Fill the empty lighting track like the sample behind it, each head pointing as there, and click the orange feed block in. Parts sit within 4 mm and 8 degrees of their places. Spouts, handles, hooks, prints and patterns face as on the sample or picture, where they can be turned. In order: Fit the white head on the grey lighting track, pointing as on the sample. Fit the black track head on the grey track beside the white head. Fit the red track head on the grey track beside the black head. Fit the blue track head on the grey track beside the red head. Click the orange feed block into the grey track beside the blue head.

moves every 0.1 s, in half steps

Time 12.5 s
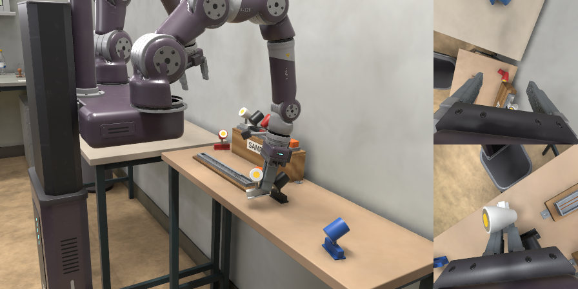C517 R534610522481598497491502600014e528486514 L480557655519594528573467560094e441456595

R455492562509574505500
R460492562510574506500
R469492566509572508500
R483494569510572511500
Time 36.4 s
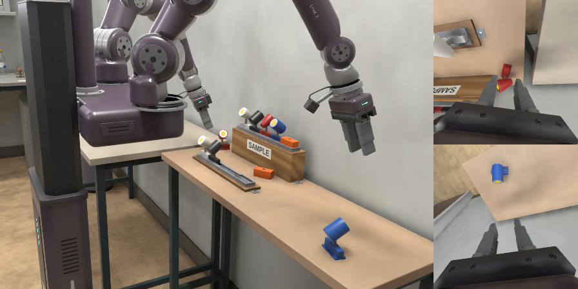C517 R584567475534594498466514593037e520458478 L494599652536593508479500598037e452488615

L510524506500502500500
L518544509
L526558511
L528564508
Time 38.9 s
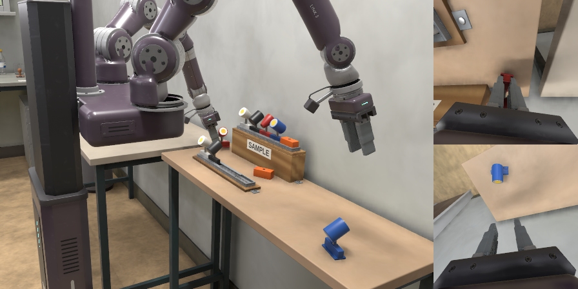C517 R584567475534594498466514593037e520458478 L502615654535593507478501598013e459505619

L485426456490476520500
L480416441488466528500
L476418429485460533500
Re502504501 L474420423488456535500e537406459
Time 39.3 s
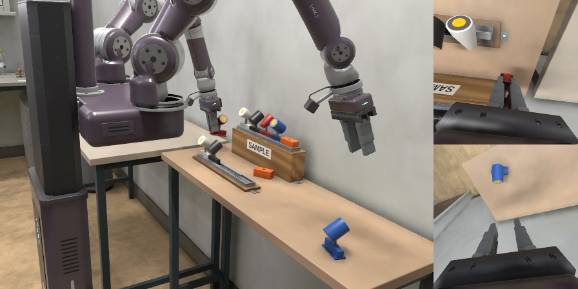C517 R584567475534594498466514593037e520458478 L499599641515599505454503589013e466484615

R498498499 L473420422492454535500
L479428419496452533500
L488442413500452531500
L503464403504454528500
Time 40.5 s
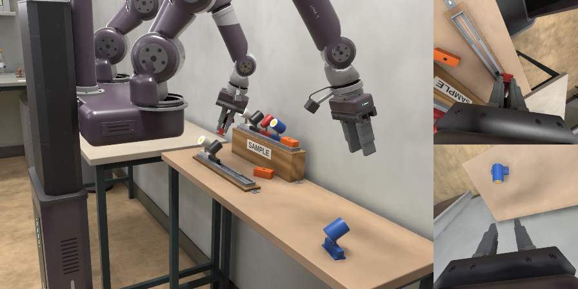C517 R584567475534594498466514593037e520458478 L507584580471595514405470508013e484472571

L534514403524458491500
L541534417526458485500
L549556432527458483500
L555572445526458481500
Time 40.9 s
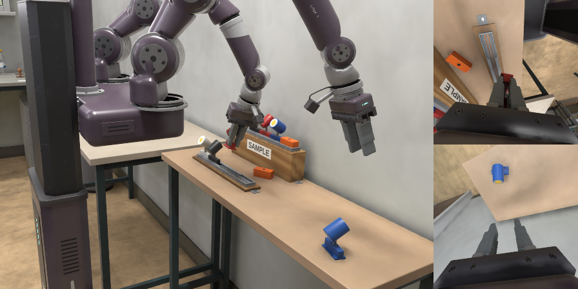C517 R584567475534594498466514593037e520458478 L516593564474594523405480475013e489481557

L558578451526460476500
L551574459524466477500
L542562467517474480500
L524546480511484486500
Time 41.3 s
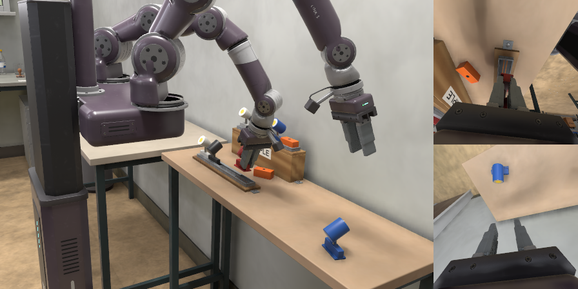C517 R584567475534594498466514593037e520458478 L527607556480593532412498452013e495498548

L511530490505492491500
L502516497
L500508500
hold
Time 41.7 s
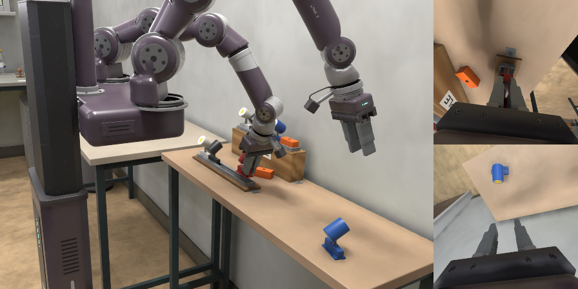C517 R584567475534594498466514593037e520458478 L527610555482593533413500451013e495503546

hold
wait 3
L496498502
hold
hold
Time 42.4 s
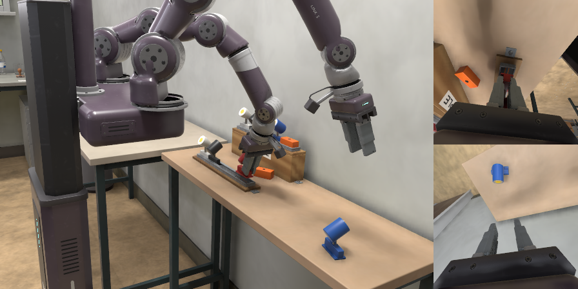C517 R584567475534594498466514593037e520458478 L527610555482593533413500451013e495503546

hold
L497500501
L497502501
L497506501
L499510502500498500500
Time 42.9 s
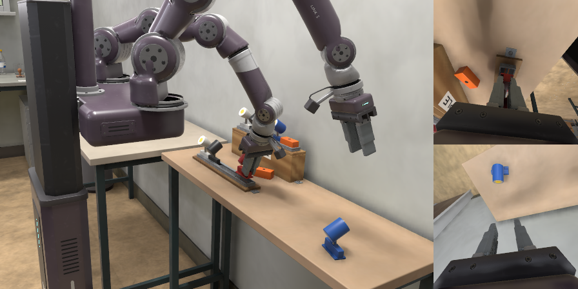C517 R584567475534594498466514593037e520458478 L527611555482593533413500451013e495504546

L498514503
L496516502
L497518501
L497518501
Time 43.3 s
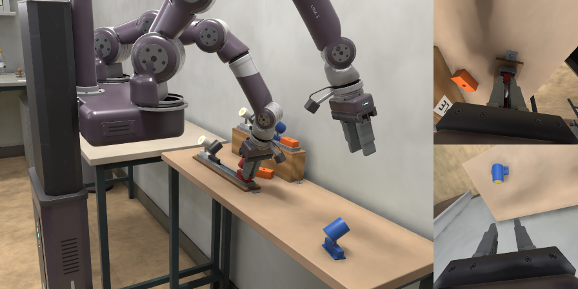C517 R584567475534594498466514593037e520458478 L527615556481593532414500450013e496507546

L498512499
L498508499
hold
hold
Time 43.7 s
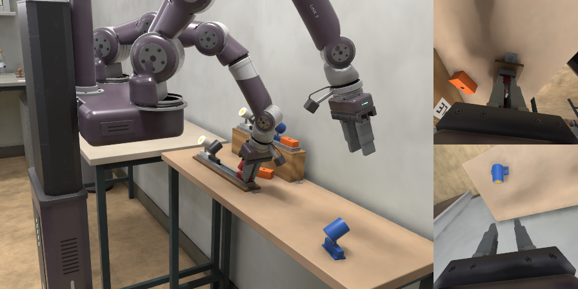C517 R584567475534594498466514593037e520458478 L527616556481593533414501450013e496509546

hold
L495506504
L493506507
L491504515
L486504522501500503500
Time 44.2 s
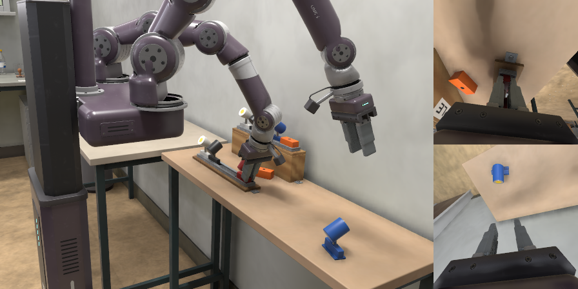C517 R584567474534594498466514593037e520459478 L527616556482593532414501450013e496508547

L485504521
L488504516
L491504511
hold
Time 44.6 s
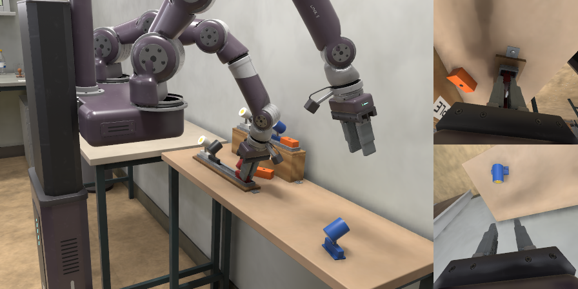C517 R584567475534594498466514593037e520458478 L526616558481593532414500450013e496507548

hold
L490500513
L486498519
L475496536
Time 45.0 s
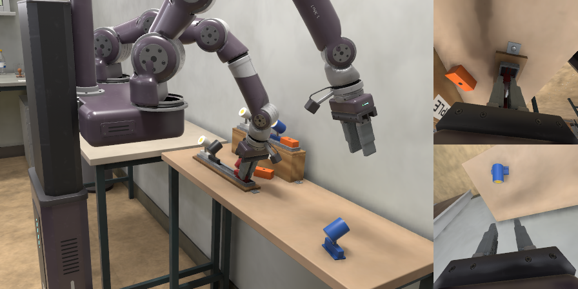C517 R584567475534594498466514593037e520458478 L525616560481593532414500450013e496506549

L468492553
L457494570
L452494578
Re503504499 L451494580e502478546
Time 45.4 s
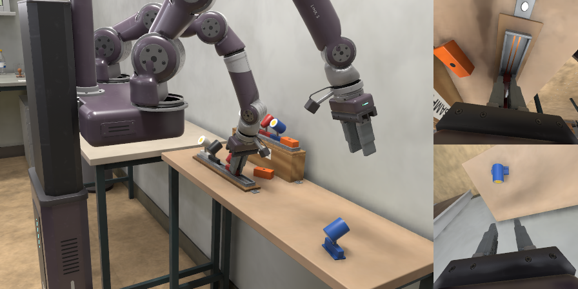C517 R584567475534594498466514593037e520458478 L517616574482593531414500450013e495501557

L454494575
L461494563
L471494548
L477494533
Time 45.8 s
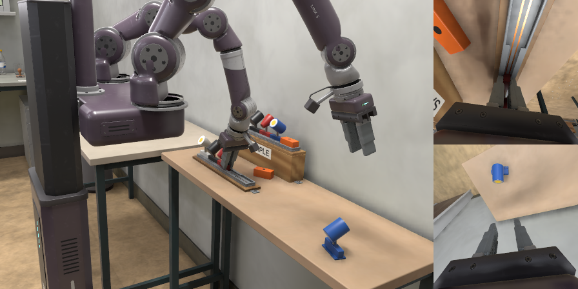C517 R584567475534594498466514593037e519458478 L511616584482593531414500450013e495498565

L484494523
L484494523
hold
hold
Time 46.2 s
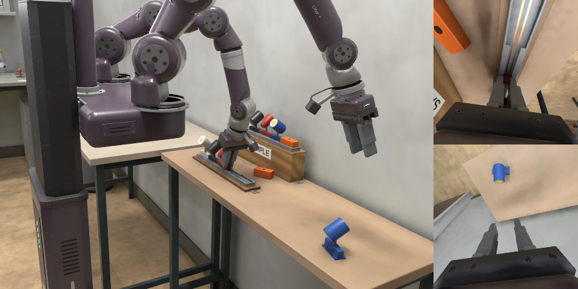C517 R584567474534594498466514593037e519458478 L511616584482593531414500450013e495498566

L491496511502500501500
L496498502500500500500
L497498501
L497498501500500500523
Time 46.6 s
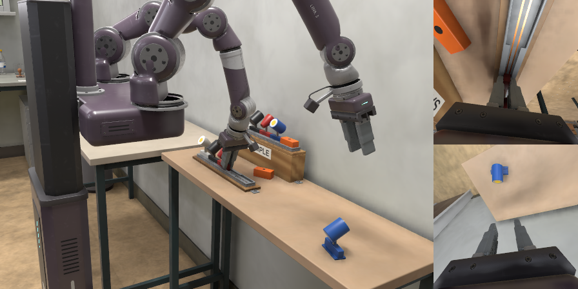C517 R584567475534594498466514593037e519458479 L511616584482593531414500450014e495498566

hold
L499498502
hold
hold
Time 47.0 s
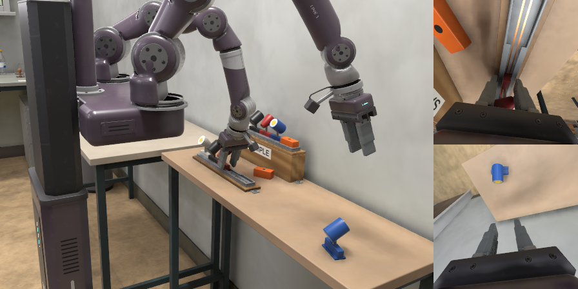C517 R584567475534594498466514593037e520459478 L511616584482593531414500450036e495498566

hold
hold
R493504500496492502500 L500484496
R488512500490482505500 L505464489
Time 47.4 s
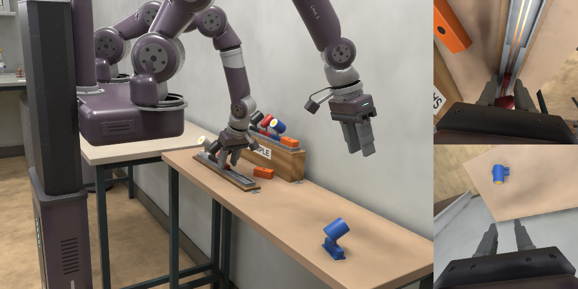C517 R583568475533594498463515592037e520459478 L512614584482593531414500450036e495497565

R481524500480468509500 L508436479
R475534499472454511500 L509416477
R469542500467444515500 L500414496
R469546500467438520500 L488426523497498501500
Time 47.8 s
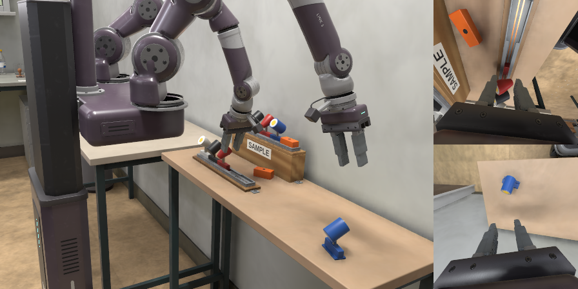C517 R579576475526596489433526569037e523462480 L513598581483594531413501450036e491485563

R468546502466436524500 L471442559496498500500
R467546501468436525500 L458456584494500499500
R467546501470438526500 L449464598494500499500
R468546499472438527500 L448466600494500499500
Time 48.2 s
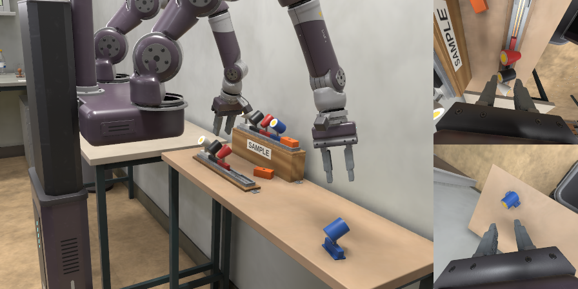C517 R572586475516596478406522526037e527469484 L505589598484595526414500450036e484474575

R468546499473438528500 L448466600495500497500
R469544500475440529500 L448464600496500495500
R474538500482450526500 L450464601500500493500
R479532499488464519500 L452464602501500491500
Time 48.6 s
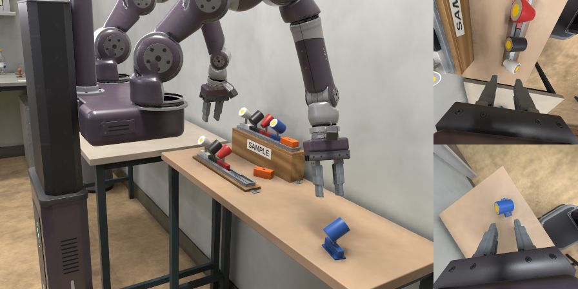C517 R567595474508594468401503484037e532477489 L495582619489596524414502450036e473466588

R488524500494480510500 L450464601501502491500
R493516500 L452464602502502489500
R497510501 L452464602504502486500
R497506501 L453464603505502484500
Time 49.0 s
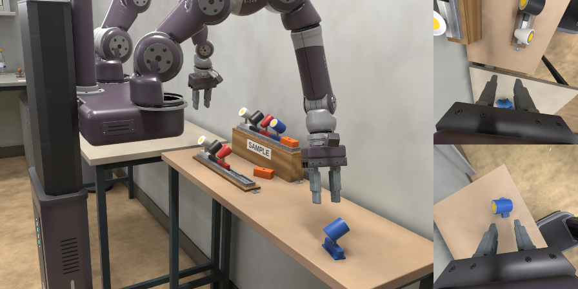C517 R566599474507594466402500479037e534480490 L485575639498597525413511451036e461461599

L452464604506502483500
L453466603506502483500
L455466599506502483500
L460466593508502484500
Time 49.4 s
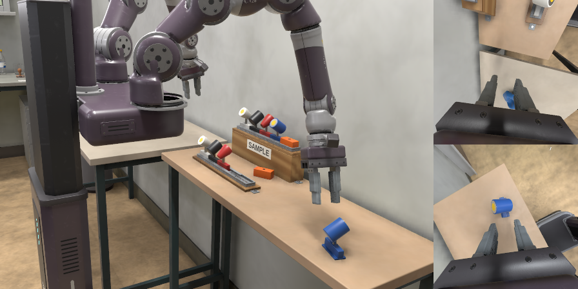C517 R566599474507594466402500479037e534481490 L476568660510595528415523453036e449458608

L470474568507500488500
L481484542505500491500
L491492518
hold
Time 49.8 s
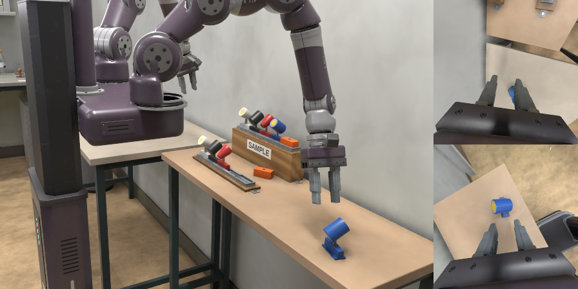C517 R566599474507594466402500479037e534481490 L473566668515594531416529454036e444458611

hold
L498498499
hold
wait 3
L498498496
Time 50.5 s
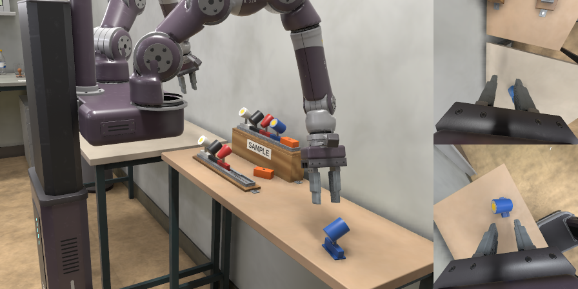C517 R566599474507594466402500479037e534481490 L473565668515594531416529454036e444457611

hold
hold
hold
R499512497500498500500
R503526495
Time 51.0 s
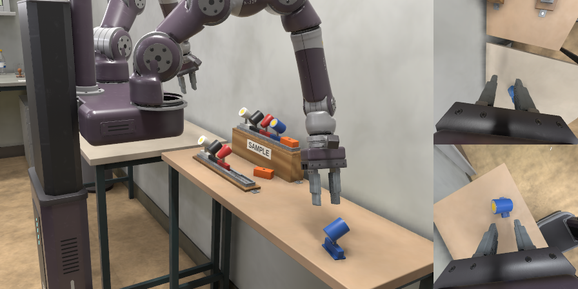C517 R566601474508594466402500478037e535481490 L473565668515594531416529454036e444457611

R506548490500498500500
R507564485498498499500e529558494 Le500500500
R505570480
R505562477500498500500
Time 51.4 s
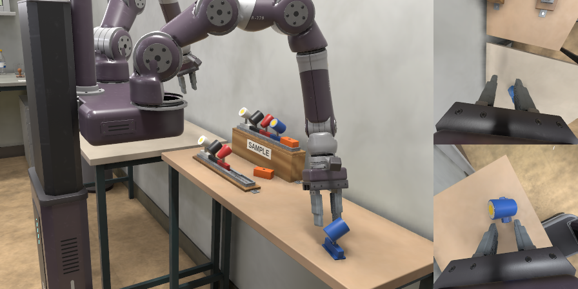C517 R568614471508594466403500477037e539492489 L473565668515594531416529454036e444457611

R502548478 L498500499
R501534484
R501520491
R500510496
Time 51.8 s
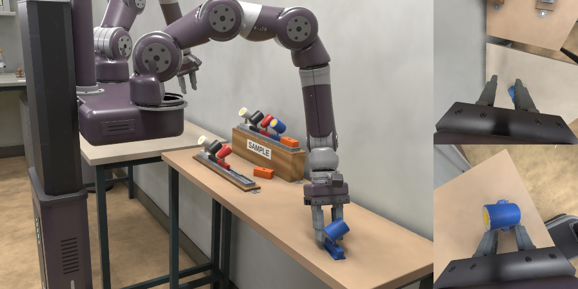C517 R568620468508594466403499477037e541500486 L473566668515594531416529454036e444457611

hold
hold
hold
R498498499500500500463
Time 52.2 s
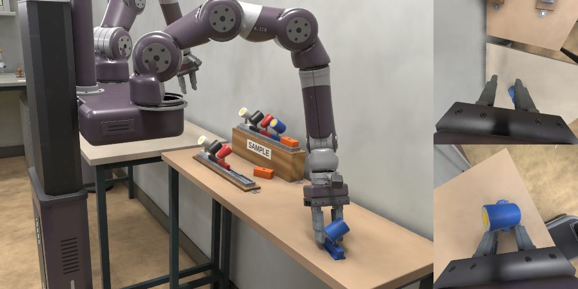C517 R568621468508594466403500477037e542500486 L473566668515594531416529454036e444458611

hold
hold
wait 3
R496488502501504498500
R494476510502510497500
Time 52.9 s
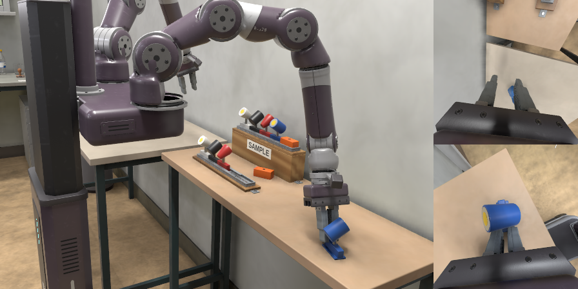C517 R568620468508594466403500478014e541499486 L473566668515594531416529454036e444458611

R483466527507526497500
R473466544510542495500
R467474562513558494500
R460482572515570495500
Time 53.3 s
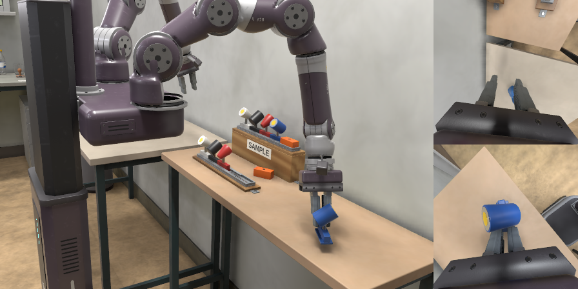C517 R564614475504595469400504499014e539493490 L473566668515594531416529454036e444457611

R460488576517574496500
R457492577515576498500
R457494577513576498500
R459494578510576499500
